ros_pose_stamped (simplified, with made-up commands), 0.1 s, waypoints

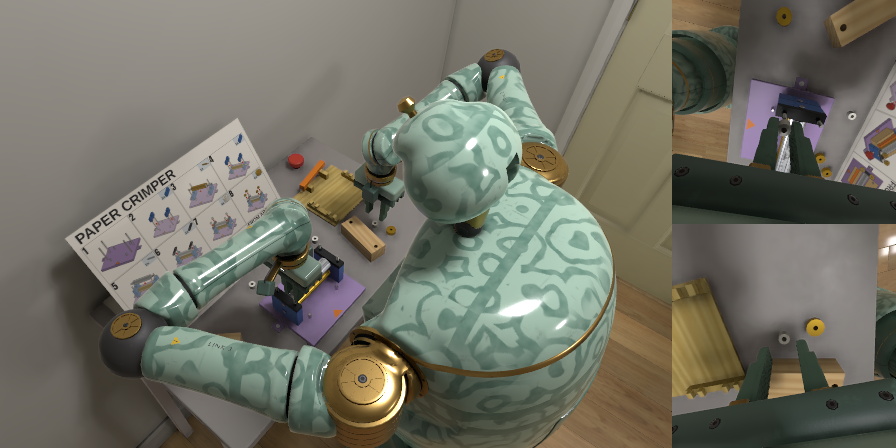R 378 -243 56, 0 0 -100, -100 1 0, 30. L 352 81 132, 0 0 -100, 100 -1 0, 14. Base. Camera -37 448 996, 39 -50 -78, -78 -62 1
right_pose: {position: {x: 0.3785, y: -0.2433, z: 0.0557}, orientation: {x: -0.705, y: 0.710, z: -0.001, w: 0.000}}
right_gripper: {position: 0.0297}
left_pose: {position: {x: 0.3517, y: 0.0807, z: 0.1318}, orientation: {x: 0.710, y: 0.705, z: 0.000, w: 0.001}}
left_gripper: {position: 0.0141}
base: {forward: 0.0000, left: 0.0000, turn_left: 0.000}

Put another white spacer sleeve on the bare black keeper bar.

right_pose: {position: {x: 0.3783, y: -0.2436, z: 0.0324}, orientation: {x: -0.702, y: 0.713, z: -0.001, w: 0.001}}
left_pose: {position: {x: 0.3524, y: 0.0807, z: 0.1131}, orientation: {x: 0.710, y: 0.705, z: -0.008, w: 0.005}}
left_gripper: {position: 0.0066}
base: {forward: 0.0001, left: 0.0001, turn_left: 0.000}
